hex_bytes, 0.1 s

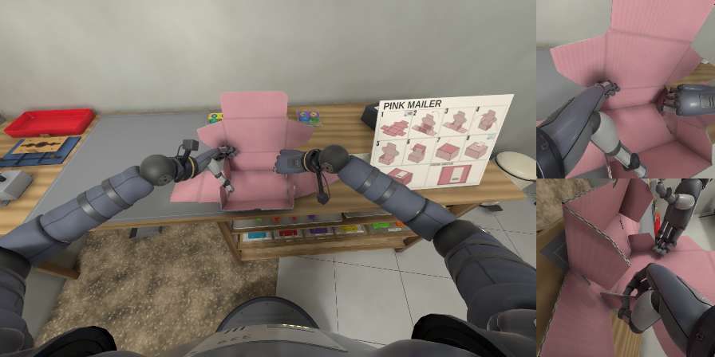R 62 527 452, 1 80 60, -100 0 2, 0, tips 17 37 106, 19 51 108, 6 45 62, -10 43 56, -22 42 51. L -101 472 400, 74 67 -1, 3 -4 -100, 96, tips 15 31 112, 21 -124 112, 4 -124 114, -12 -125 110, -29 -120 89. Base. Head -2 52. Camera 581, 0 79 62, 100 0 0

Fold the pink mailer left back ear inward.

800800800800800800FF881280080A8008008008008008008078127FA8008008008337FB8597CB8007E3000800800800800800800800800800800800800800800800800800800800800
